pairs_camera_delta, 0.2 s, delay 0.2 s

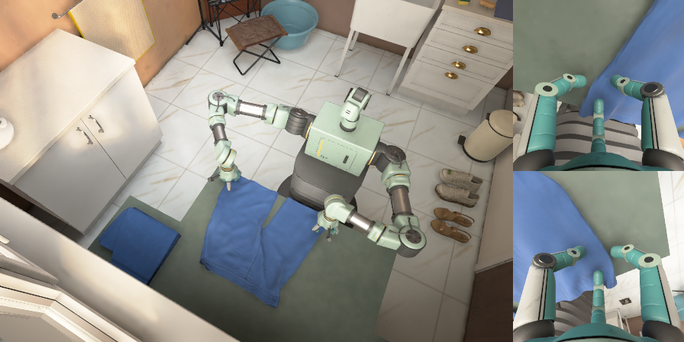R -129 54 1540, 0 49 87, -3 -87 49, 43, tips 0 -29 147, 25 15 147, -26 15 147. L 301 253 1427, -1 49 87, -91 36 -22, 42, tips 0 29 147, 25 -15 146, -25 -14 147. Base. Camera 2183, 0 -49 -87

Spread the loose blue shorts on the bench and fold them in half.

R: position x=+0 y=+0 z=+0 grip=-16 thumb thumb_x=+0 thumb_y=+9 thumb_z=+0 index index_x=-8 index_y=-5 index_z=+0 middle middle_x=+6 middle_y=-4 middle_z=+0 | L: position x=+0 y=+1 z=+1 rotation rx=-0.1 ry=+0.2 rz=-0.1 grip=-13 thumb thumb_x=+0 thumb_y=-7 thumb_z=+0 index index_x=-5 index_y=+2 index_z=+1 middle middle_x=+6 middle_y=+3 middle_z=+0 | base forward=+0 left=+0 turn_left=+0.0
